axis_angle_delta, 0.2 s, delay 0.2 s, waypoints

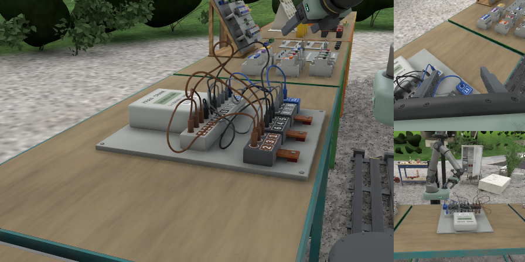R 336 220 1041, 59 -58 -55, -70 -71 0, 80. Base. Camera 195 1307 1170, 34 -87 -35, -93 -36 -1

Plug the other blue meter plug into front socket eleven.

position: 0.0 0.1 0.9; rotation: 0.95 0.29 0.06 0.3
base: 0.0 0.1 0.0
